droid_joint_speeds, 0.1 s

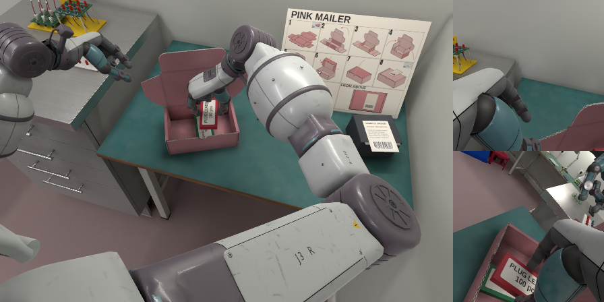R joints 58 45 -53 89 94 -73 -76, 666 -192 112, 14 3 -99, -23 97 0, 30, tips 22 22 153, 22 89 155, 9 56 78. L joints 29 15 -21 122 14 -80 66, 661 33 227, 23 -58 -78, -93 -37 0, 17, tips 22 -32 153, 23 -84 155, 9 -54 93. Torso joints 549. Base. Camera 103 -372 740, 56 12 -82, 21 -98 0

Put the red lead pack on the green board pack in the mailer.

[0.06, -0.11, -0.09, -0.09, 0.08, -0.12, -0.29, 0.88, 0.000, 0.000, 0.000, 0.000, 0.000, 0.000, 0.000, 0.000, 0.000, -0.01, 0.00, -0.01, 0.00, -0.01, 0.00, 0.00, 0.86, 0.000, 0.000, 0.000, 0.000, 0.000, 0.000, 0.000, 0.000, 0.000, 0.002, 0.000, 0.000, 0.00]
